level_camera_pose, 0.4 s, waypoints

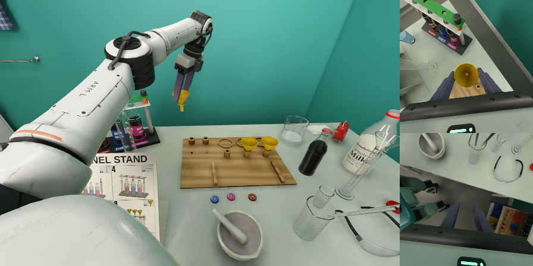R 350 337 1, -4 98 20, 98 0 18, 42. L -79 262 653, -31 94 13, 40 1 92, 69. Base. Head 44 35. Camera 533, 0 57 82, 100 0 0
R587584250496598520598500518042 L480566413469594513540501592069 B500500500 E500500

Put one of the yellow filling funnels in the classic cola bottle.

L454555417468594512537500593067
